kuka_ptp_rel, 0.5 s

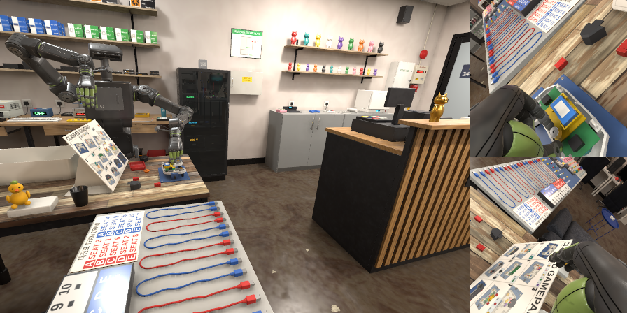R joints 142 24 -114 115 96 -69 87, 423 -44 1106, 0 0 -100, 100 0 0, 96, tips 15 -12 123, 21 106 124, 4 106 125, -13 107 122, -28 104 102. L joints 49 54 -56 88 58 -53 15, 562 313 804, -1 1 -100, -97 26 1, 8, tips 16 -31 124, 15 -63 125, 6 -45 63, -10 -42 56, -22 -42 51. Torso joints 379. Base. Camera 1747 137 1244, -86 40 -32, 41 91 4

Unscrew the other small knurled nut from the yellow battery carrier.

R: PTP_REL {A1 0.03, A2 0.07, A3 0.00, A4 0.09, A5 -0.02, A6 0.00, A7 0.03}
L: PTP_REL {A1 0.86, A2 -0.34, A3 -0.01, A4 -3.19, A5 9.06, A6 0.98, A7 -14.99}
L: GRIP(0.0)
L: SET_thumb({thumb_x 0.4, thumb_y -15.8, thumb_z -3.8})
L: SET_index({index_x 2.7, index_y 15.0, index_z -3.4})
L: SET_middle({middle_x 0.1, middle_y 1.3, middle_z 10.3})
L: SET_ring({ring_x 0.2, ring_y 1.1, ring_z 8.1})
L: SET_little({little_x 0.3, little_y 2.1, little_z 7.5})
